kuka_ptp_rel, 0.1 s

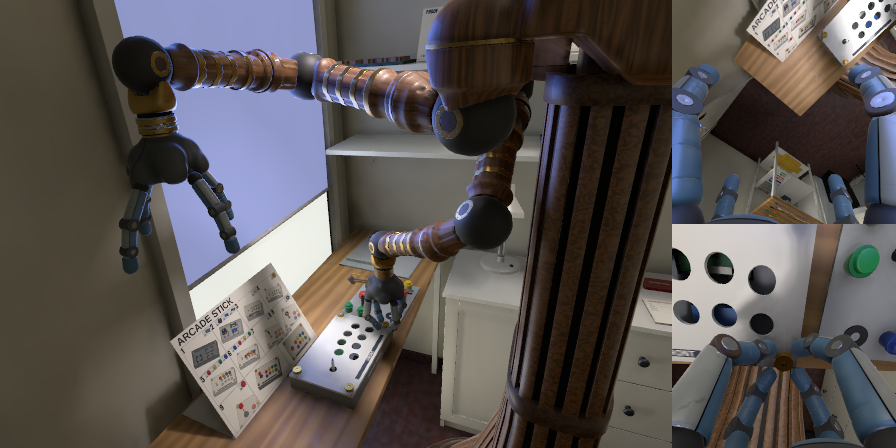R joints -97 64 136 114 -44 -66 90, 369 -57 919, 0 0 -100, -63 -77 0, 34, tips 0 -27 179, 27 -1 179, 0 27 179, -28 1 179. L joints -27 98 80 118 -102 -95 -2, 527 488 1449, 0 0 -100, 0 -100 0, 195, tips 0 110 179, 110 0 179, 0 -110 179, -110 0 179. Torso joints 643. Base. Camera -27 914 1722, 45 -80 -39, -88 -47 -7

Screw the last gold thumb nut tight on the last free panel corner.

R: PTP_REL {A1 -2.20, A2 -2.08, A3 -0.96, A4 -0.01, A5 0.91, A6 -2.12, A7 -7.17}
R: GRIP(34.0)
